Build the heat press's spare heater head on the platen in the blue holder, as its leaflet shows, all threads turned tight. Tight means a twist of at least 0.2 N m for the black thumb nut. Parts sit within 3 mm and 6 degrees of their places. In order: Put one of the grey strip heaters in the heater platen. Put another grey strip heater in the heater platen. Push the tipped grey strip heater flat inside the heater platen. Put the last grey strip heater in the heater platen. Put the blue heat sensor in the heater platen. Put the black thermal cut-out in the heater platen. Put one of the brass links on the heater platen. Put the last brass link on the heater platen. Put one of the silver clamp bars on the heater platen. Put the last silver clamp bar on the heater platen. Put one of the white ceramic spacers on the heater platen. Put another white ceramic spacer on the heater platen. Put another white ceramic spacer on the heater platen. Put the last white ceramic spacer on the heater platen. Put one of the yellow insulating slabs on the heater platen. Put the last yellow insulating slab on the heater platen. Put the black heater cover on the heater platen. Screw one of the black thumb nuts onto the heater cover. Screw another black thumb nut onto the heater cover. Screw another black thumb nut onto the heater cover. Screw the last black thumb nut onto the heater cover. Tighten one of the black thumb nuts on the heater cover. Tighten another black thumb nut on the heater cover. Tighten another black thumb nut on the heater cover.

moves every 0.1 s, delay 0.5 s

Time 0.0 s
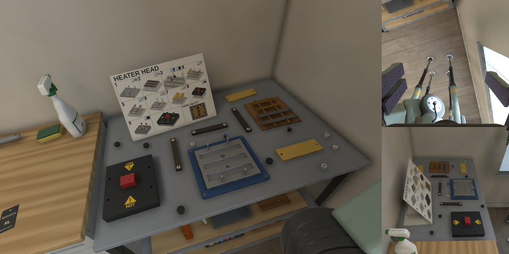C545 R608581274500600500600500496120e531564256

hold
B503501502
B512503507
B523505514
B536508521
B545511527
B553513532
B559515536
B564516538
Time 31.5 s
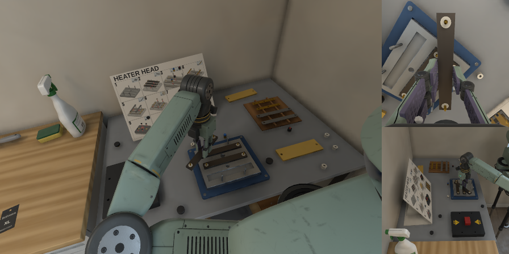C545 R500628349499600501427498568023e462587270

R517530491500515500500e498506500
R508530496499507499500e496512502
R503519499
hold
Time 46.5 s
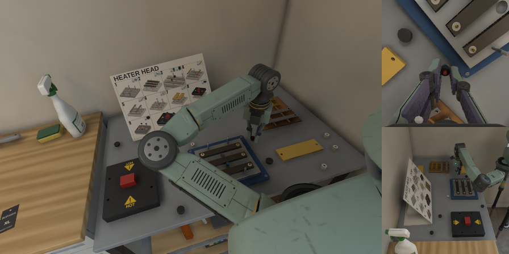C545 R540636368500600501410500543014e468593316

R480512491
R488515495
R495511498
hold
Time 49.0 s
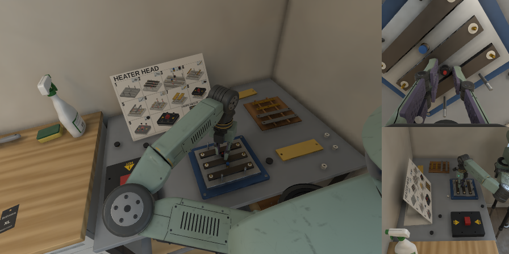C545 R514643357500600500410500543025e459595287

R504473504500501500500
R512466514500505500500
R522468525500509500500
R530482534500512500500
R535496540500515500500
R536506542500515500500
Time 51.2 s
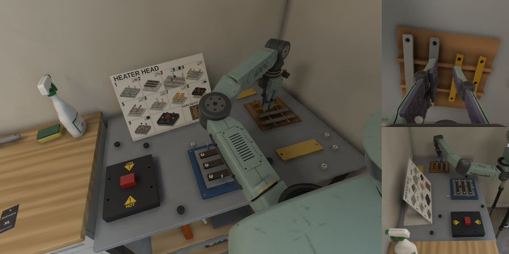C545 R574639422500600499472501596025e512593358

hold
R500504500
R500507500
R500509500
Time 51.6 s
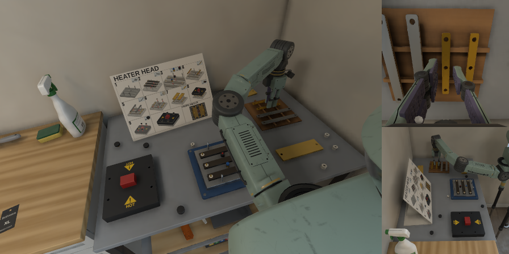C545 R578642427500600499478501597025e518595361

R500508500
hold
R499502500
R500501500501500500483
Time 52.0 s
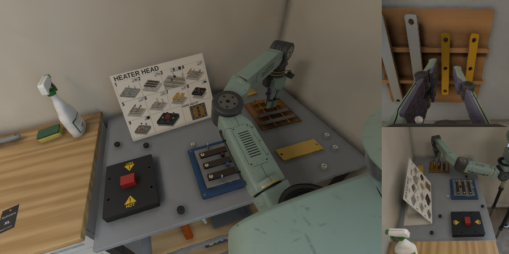C545 R578644427500600500478500597025e517596361

R500500500
hold
hold
hold
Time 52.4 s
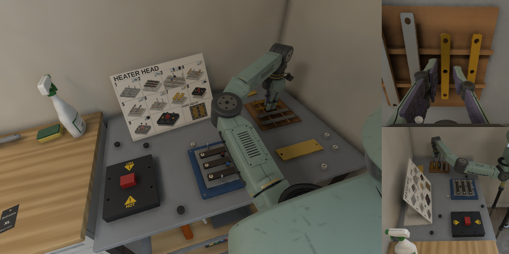C545 R578646427500600500478500597025e517597361

hold
hold
R500500500500500500504
hold
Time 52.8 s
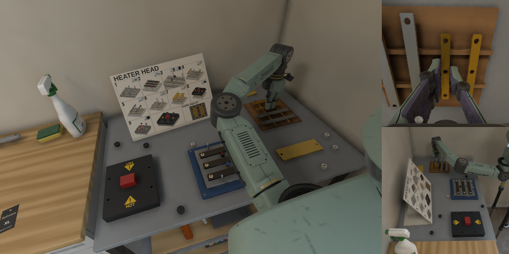C545 R578646427500600501478499597014e517597361

hold
hold
hold
R495494492500506500500
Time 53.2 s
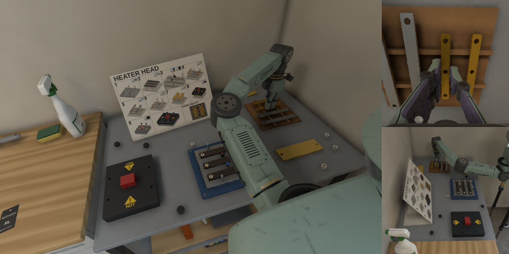C545 R578646427500600501478499597013e517597361

R489488482500512500500
R482487470500518500500
R477491461499523500500
R474494457499526500500
R473495455498528500500
R474496455498528500500
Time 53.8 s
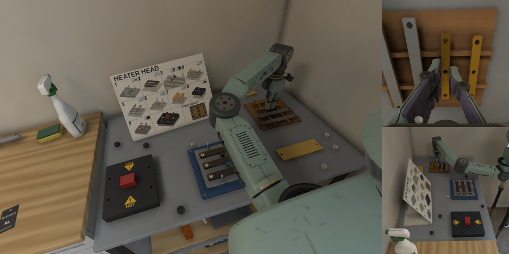C545 R576644423500600501486499599013e513596359

R474496456499527500500
R474496457499527500500e467495467
R474496456499527500500e470493465
R473496455499527501500
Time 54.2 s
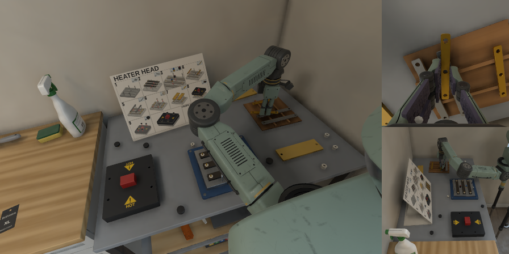C545 R565640406500600501522499597013e496595350

R474496457499527500500e473501463
R474496457498527500500e475494458
R474496457499526501500e477499458
R475497459499525501500e480498457
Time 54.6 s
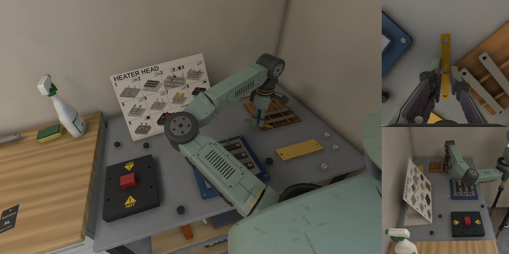C545 R555639390500600501555499584013e484595340

R478499463499523500500e483500459
R483502471498518500500e487504469
R488505480499513500500e492503477
R494505491e497499488
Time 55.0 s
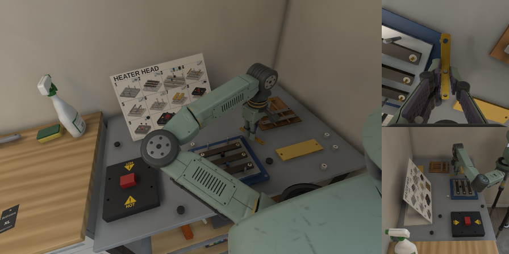C545 R542637369500600501585499552013e469594318

Re499499496
hold
hold
R500501500
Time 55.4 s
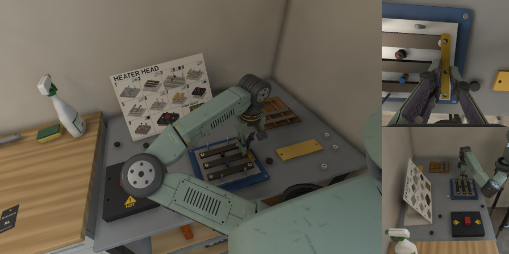C545 R534638357500600501596500527013e463595304

R500503500
R500504500
R500505500
R500505500500501500500
R500505500
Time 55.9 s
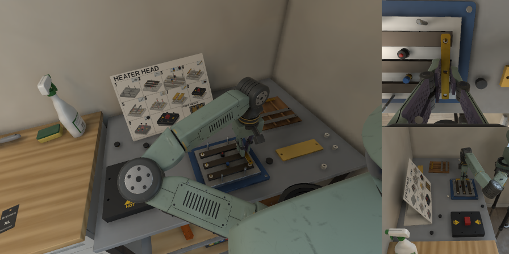C545 R534639356500600500597500526013e462594303

R500505500
R500505500
R500503500
R500502500
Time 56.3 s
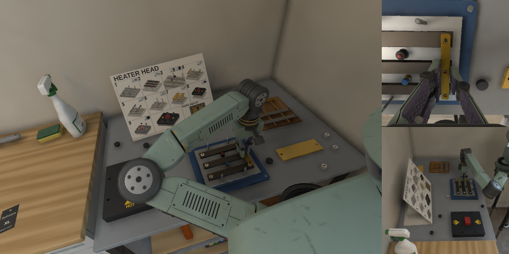C545 R534641356500600500597500526013e462596303

R500501500500500500510
R500500500
hold
hold
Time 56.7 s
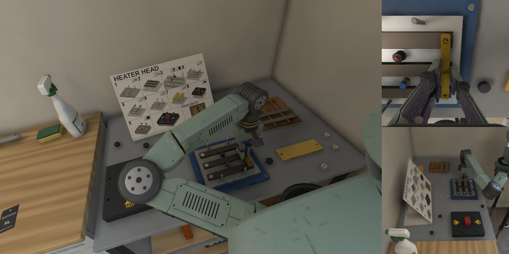C545 R534642356500600500597500525013e462596303

hold
hold
R501489501500499500500
R503479506500497500503
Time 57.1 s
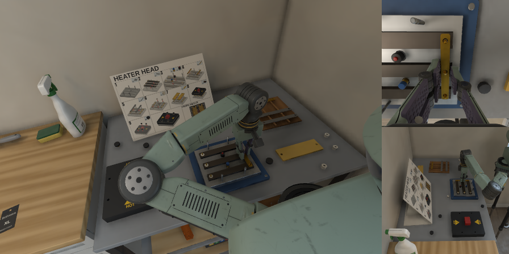C545 R534643356500600500597500525020e462597303

R510481520500489500500
R517489535500481500500
R522496545500476500500e524475537
R523501548500475500500
R523503547501475500500
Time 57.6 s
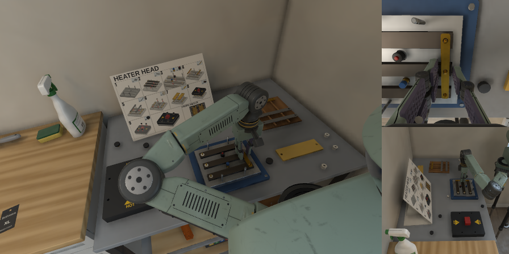C545 R534639356500600500596500527023e463594304

R523503547501475500500e524504542
R523503547501475500500e525509542
R523504548501474500500
R522504547501475500500
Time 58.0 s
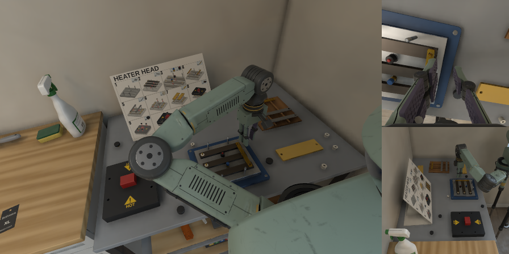C545 R541635369500600500588500548026e470587315

R524503548501474500500
R523504548501475500500
R523503548502475500500
R523503547502475500500
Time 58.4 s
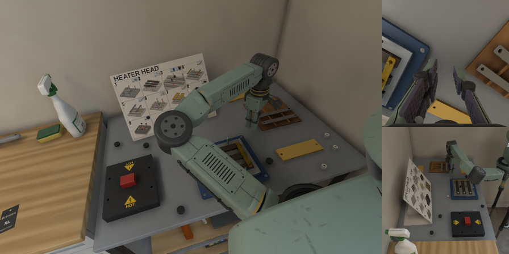C545 R552637391500600499561501580026e485585336

R523504547501475500500
R521505545501476500500
R519506540501478500500
R514508530502484500500
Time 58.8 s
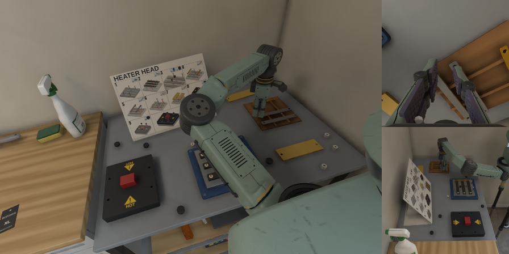C545 R562638411500600499527501596026e501585350

R510510521502489501500
R504507510
R501502503501498500500
hold
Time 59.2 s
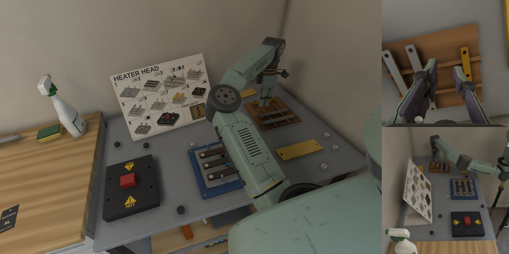C545 R571639428500600499496501600026e516587358

R500500500
R500501500
R500504500
R500508500
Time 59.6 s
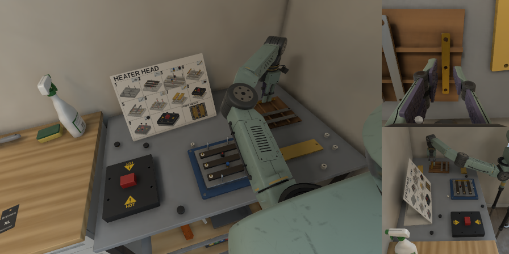C545 R576642438500600500478500598026e527591362

R500509500
R500507500
R499504500
R499502500
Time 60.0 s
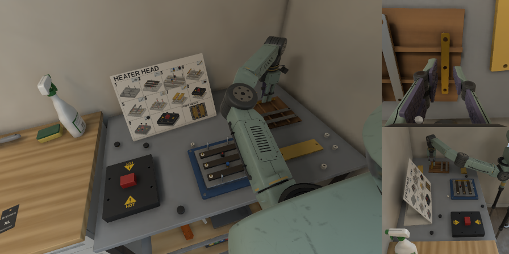C545 R576642438500600500478500598026e526591362

hold
hold
R501500500500500500482
hold
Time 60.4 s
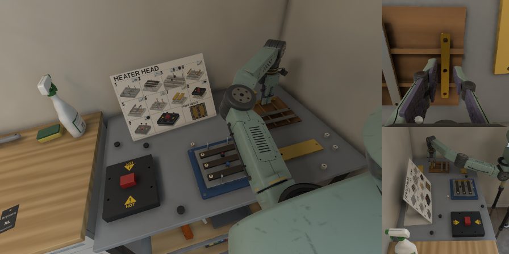C545 R576646438500600500478500598026e526592363

R500500500
hold
hold
hold
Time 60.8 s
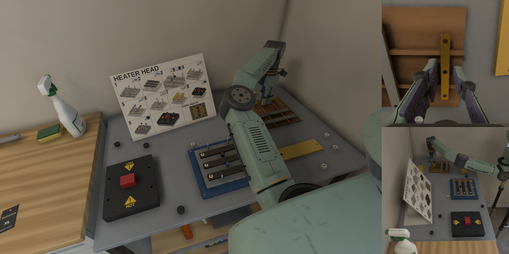C545 R576646438500600500478500598026e525592363

hold
R500500500500500500504
hold
hold
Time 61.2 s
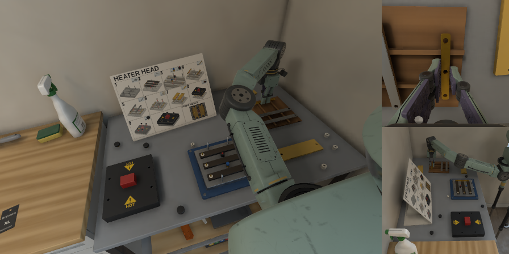C545 R576646438500600500478500598014e525592363

hold
hold
R495488494500503500500
R489478486500507500500
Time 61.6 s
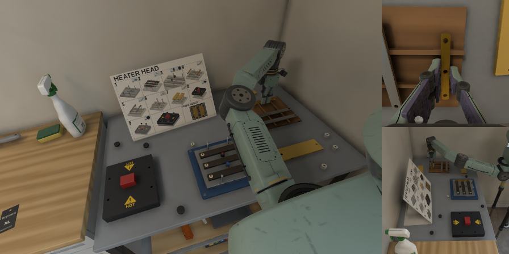C545 R576646438500600500478500598013e525592363

R479477474500512500500
R471484464499517500500
R465489459499520499500
R464492457499520499500
R465494457498520500500
R466495457498521501500
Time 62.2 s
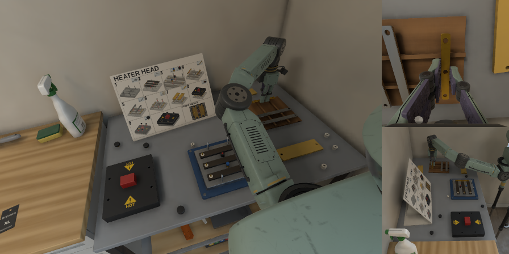C545 R573640434500600501485499599013e522589361

R466495458499521500500
R465495458499520500500
R464494457498520500500
R465494457498520500500
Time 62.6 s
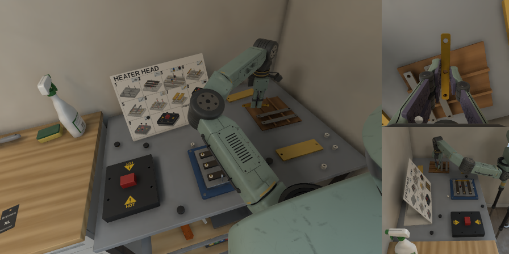C545 R556636414500600501517499599013e496584346

R465495457499521500500
R465495458499520500500
R465494457499521500500
R466494458499520500500
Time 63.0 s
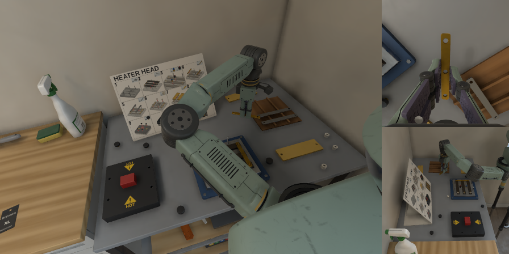C545 R541633397500600501545499589013e480584330

R465495457499520500500e482510451
R465495458498520500500e488500446
R465495458498520501500e493493441
R465496458499521500500e496497441
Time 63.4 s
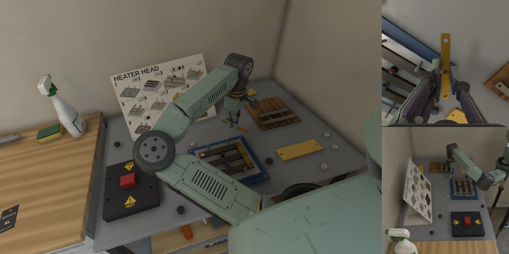C545 R525631378501600501570499571013e467588311

R469505462499519500500e498502445
R475516469499515500500e501505454
R482525479499510500500e500511468
R490526489500505500500
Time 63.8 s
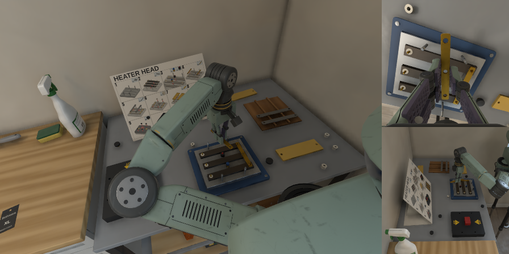C545 R510629361500600500588500548013e461589288

R497517497500502500500
hold
hold
hold
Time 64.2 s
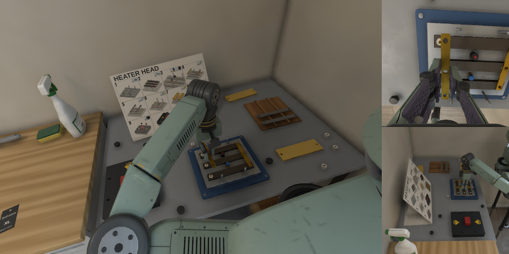C545 R499634347500600500596500527013e460592268

R500500500
R500502500
R500504499
R500505499
R500505500
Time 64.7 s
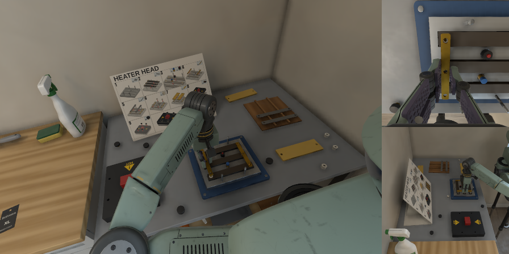C545 R498639347500600500597500525013e459595267

R500504500
R500504500
R500505500
R500505500
hold
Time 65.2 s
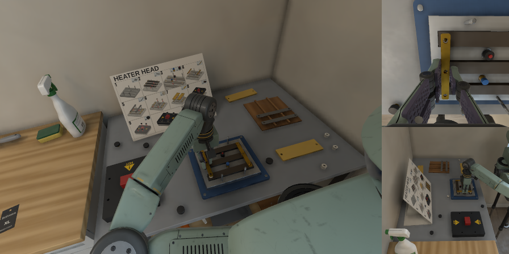C545 R498640346500600500597500525013e459596267

R500501500500500500510
hold
hold
R500501500
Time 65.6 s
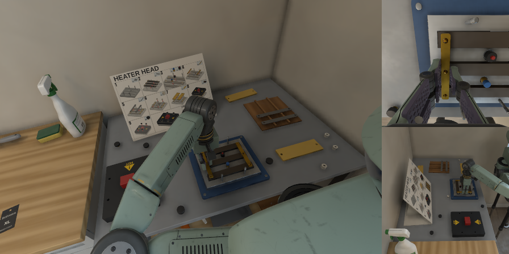C545 R498643346500600500597500525013e459597266

hold
hold
R502490501500499500500
R505480504500497500507
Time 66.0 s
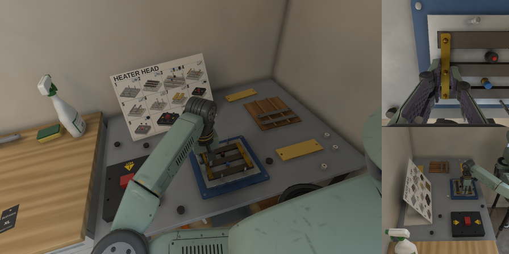C545 R498643346500600500597500525019e459597266

R518479513500491501500
R532487522499484500500e505470532
R540495528500479500500
R542500529500478500500e507481547
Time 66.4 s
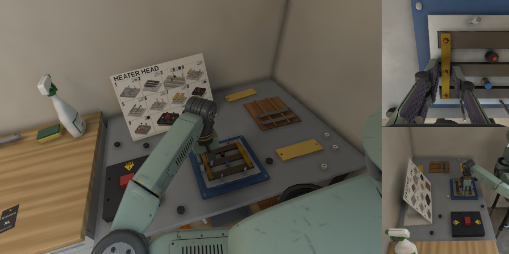C545 R498641346501600500597499526023e459597267

R543503529500477500500e506495554
R542503529501478499500e507505556
R543503530501478500500e510502554
R544503530501477500500e515503556
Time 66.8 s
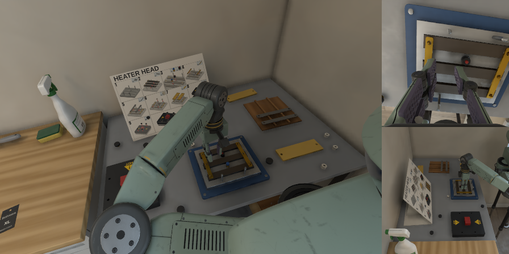C545 R508635353500600500591500542030e461588275

R543503529500477500500e518501551
R543503530501477499500e521506551
R543503530501478499500e525502547
R543503530501478500500e528498543
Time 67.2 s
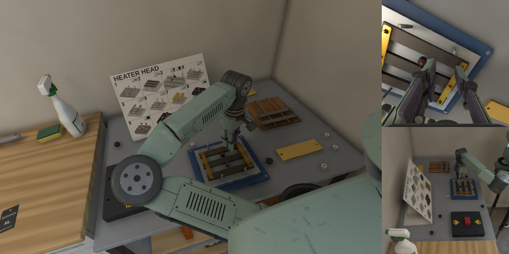C545 R526636365500600500572500569030e464584297

R542502529501478500500e530504543
R543502530501477500500e533505541
R542503530501477499500
R543503530501477499500
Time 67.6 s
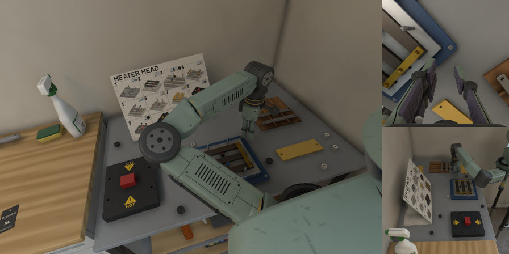C545 R548637379500600499542501591030e476585325

R540503528501479500500e537499529
R536505525501481500500e533510528
R526508518501486500500e523514521
R516509512501491499500
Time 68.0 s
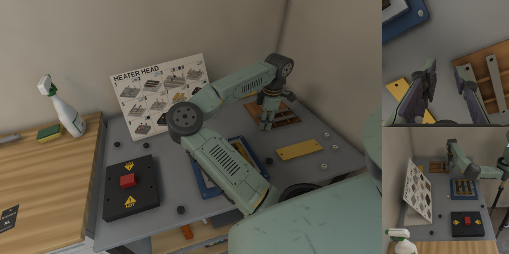C545 R566639391500600499509501600030e491585342

R508506507501495499500
hold
R500500500
hold
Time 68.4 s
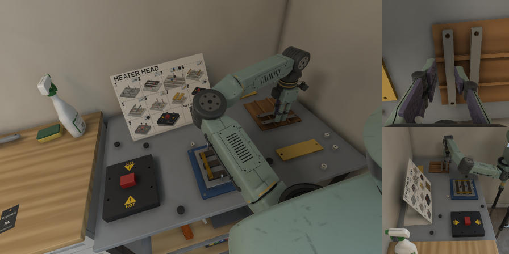C545 R581641401499600499482500598030e506588353

hold
R500504500
R500507500
R500509500
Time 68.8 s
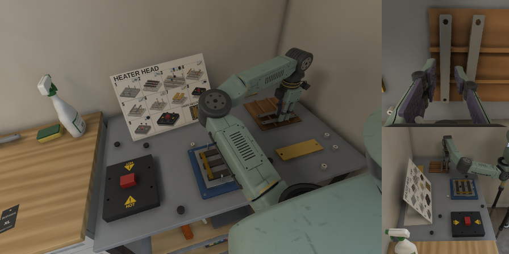C545 R584642403500600500478500597030e507589355

R500507500
R500505500500501500500
hold
hold
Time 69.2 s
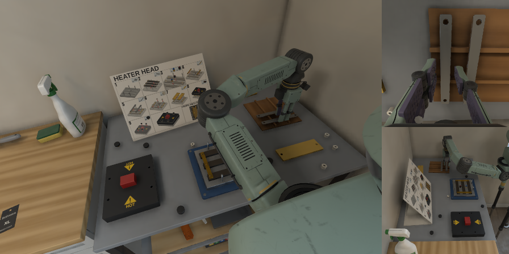C545 R584643403500600500478500598030e507589355

R500500500500500500480
hold
hold
hold
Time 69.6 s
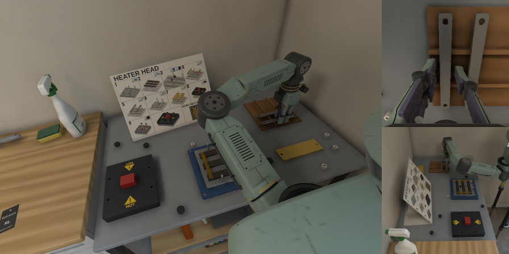C545 R584646403500600500479500598030e507590355

hold
hold
R500500500500500500492
hold
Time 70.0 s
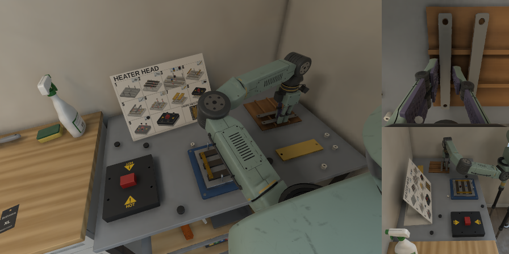C545 R584646403500600500479500598018e507590355

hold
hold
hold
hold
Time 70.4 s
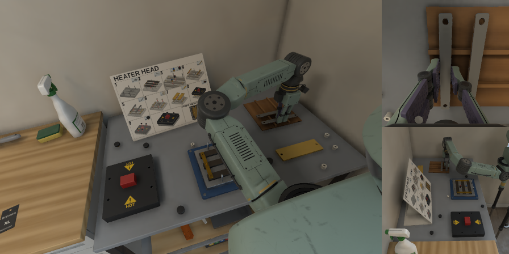C545 R584646403500600500479500598017e507590355

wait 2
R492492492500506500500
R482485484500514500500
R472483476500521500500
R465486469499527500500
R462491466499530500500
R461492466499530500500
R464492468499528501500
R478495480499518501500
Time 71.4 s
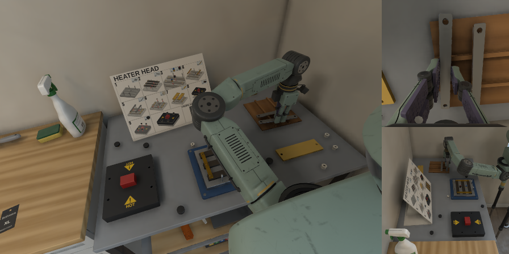C545 R577641397500600501497499600018e499589350

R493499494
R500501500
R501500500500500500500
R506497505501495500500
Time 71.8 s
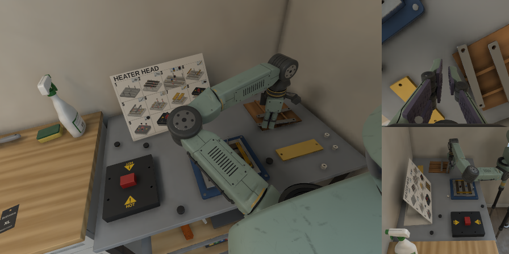C545 R560637383501600501539499592010e483591337

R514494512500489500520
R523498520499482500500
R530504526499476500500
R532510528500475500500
